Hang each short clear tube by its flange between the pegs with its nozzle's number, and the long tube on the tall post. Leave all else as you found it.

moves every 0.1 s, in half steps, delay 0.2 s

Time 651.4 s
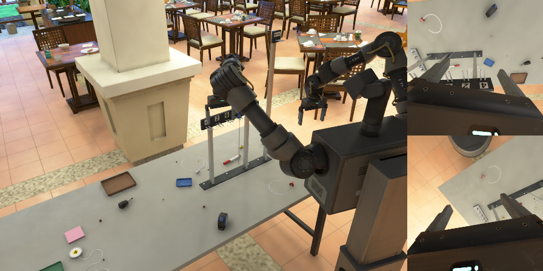C532 R622701594500600500404500472110e676600568 L510685576500600500404500472110e515610513

hold
R496498499498504499500
R488498499492512498500
R478496496486520496500
R472494496482528497460
R466494495480532499460
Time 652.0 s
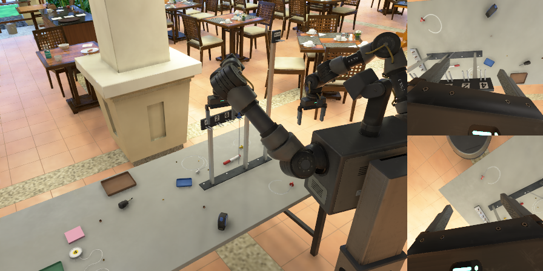C532 R619700594501600495402500480110e674602569 L510685576500600500404500472110e515610513

R464494494480534499460
R464494494477534500460
R462494494477534502467
R462494496477532502500
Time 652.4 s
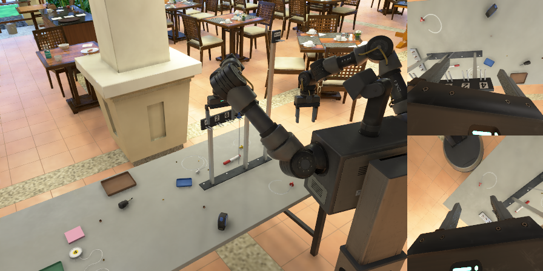C532 R612699593499598481400500503053e672607576 L510685576500600500404500472110e515610513

R460494495476532504500
R458496495476532506500
R458496493477534508500
R458496495477532508500
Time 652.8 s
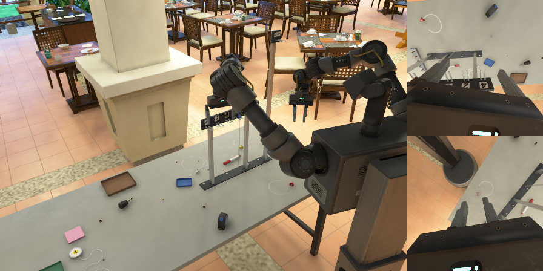C532 R604698592491593466403500525034e672615584 L510685576500600500404500472110e515610513

R458496495476532510500
R456498494476532512500
R455498496478532513500
R455498496479532515500
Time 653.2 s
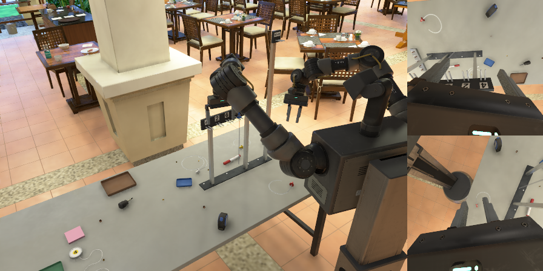C532 R595697590476586455412500547034e676625592 L510685576500600500404500472110e515610513

R457496497479532515500
R459496497481532518500
R461496500481532518500
R463496500483532518500
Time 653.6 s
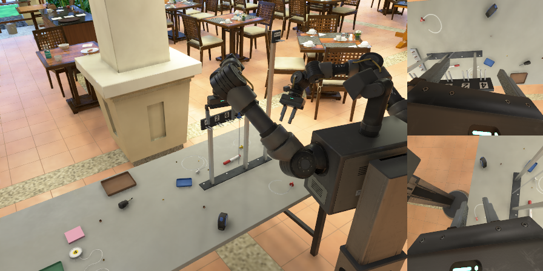C532 R587696590460577450423500563034e679633598 L510685576500600500404500472110e515610513

R463496500485532519500
R465496501486534519500
R466496501486534519500
R468496502488534520500
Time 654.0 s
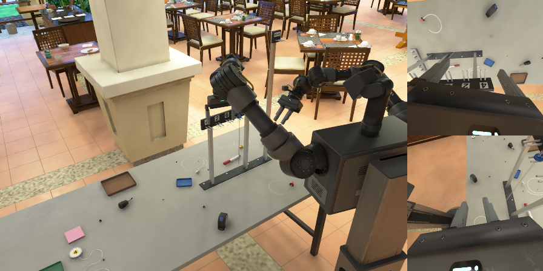C532 R578696590437563455441500581034e687646606 L510685576500600500404500472110e515610513

R468496504490534520500
R468494504490534522500
R470496504492534523500
R472496505494534521500
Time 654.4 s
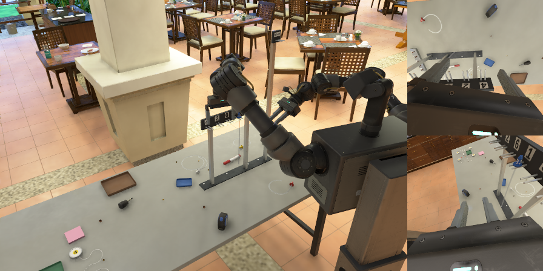C532 R572695591420550467462500593034e691656609 L510685576500600500404500472110e515610513

R473494507494534521500
R472494505496534522500
R474496505499536520500
R472496505499536520500
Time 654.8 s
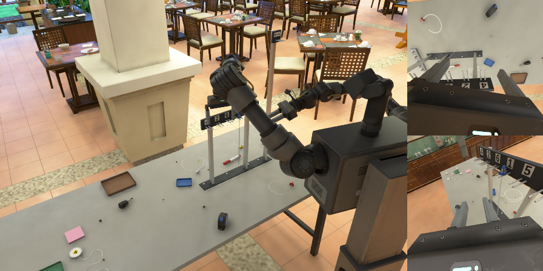C532 R566694592408537486485500599034e692664610 L510685576500600500404500472110e515610513

R471494507500536521500e475534499
R471496507501536519500e461534498
R472496505502536517500e454534496
R470496504503538518500e444536493
